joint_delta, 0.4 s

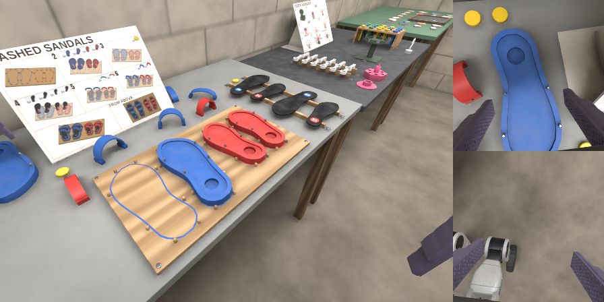R joints 114 67 -97 127 -73 97 -120, 339 -270 120, 0 0 -100, 0 -100 0, 128. L joints 87 93 -77 73 -97 84 41, 387 711 91, 24 16 -96, 86 -50 14, 102. Torso joints 278. Base. Camera 151 22 435, 72 20 -66, 26 -96 0

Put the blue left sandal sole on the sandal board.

L446488458475531404496512 B500500500
